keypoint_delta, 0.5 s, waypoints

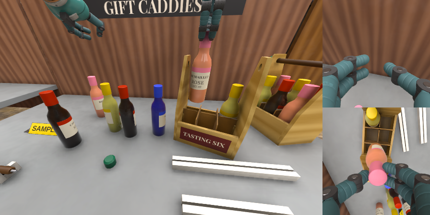R 113 -33 322, -1 100 -1, -29 -1 -96, 17, tips 0 -17 145, 12 17 146, -12 17 146. L -246 -49 467, -7 41 91, 100 0 8, 22, tips 0 20 145, 12 -19 147, -12 -19 146. Base. Head 2 29. Camera 283, 0 48 88, 100 0 0

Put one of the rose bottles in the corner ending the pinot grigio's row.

R507514524494499491507500516t500525488i500481492m500479491 L500500499495501500504501501t500500500i500499500m500500500 E495500
